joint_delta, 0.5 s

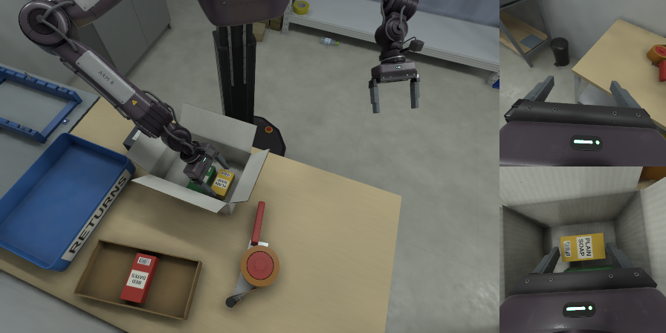R joints 70 62 -108 103 -25 -6 -112, 479 -192 54, 32 42 -85, 80 -60 0, 91. L joints 16 107 -59 132 11 -23 -89, 465 356 229, 82 -8 -57, -9 -100 1, 110. Torso joints 811. Base. Camera 868 -198 834, -46 13 -88, 26 97 1

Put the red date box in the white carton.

R590586585663345406719478 L500500500500500500500500 B500500500
